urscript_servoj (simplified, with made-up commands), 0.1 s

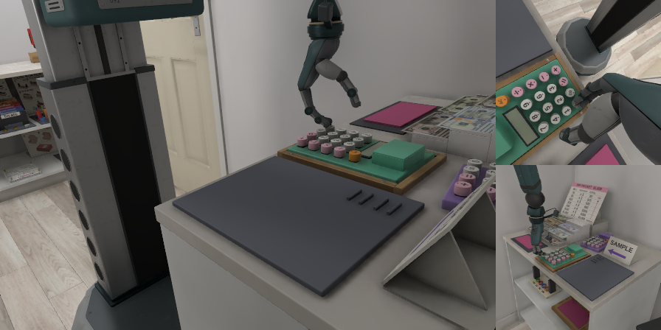R joints -30 51 108 21 -166, 486 223 845, 58 17 -80, -77 -22 -60, 54, tips 15 12 125, 21 80 126, 4 82 125. Torso joints 731. Camera 880 -347 1041, -70 59 -40, 67 74 -7
servoj([-0.5294, 0.8972, 1.8764, 0.3664, -2.8934])
rq_move(110)
set_thumb([0.015, 0.012, 0.125])
set_index([0.021, 0.080, 0.126])
set_middle([0.004, 0.082, 0.125])
set_torso([0.731])

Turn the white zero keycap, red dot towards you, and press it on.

servoj([-0.5343, 0.9092, 1.8523, 0.3787, -2.5780])
rq_move(107)
set_index([0.021, 0.083, 0.126])
set_middle([0.004, 0.083, 0.126])
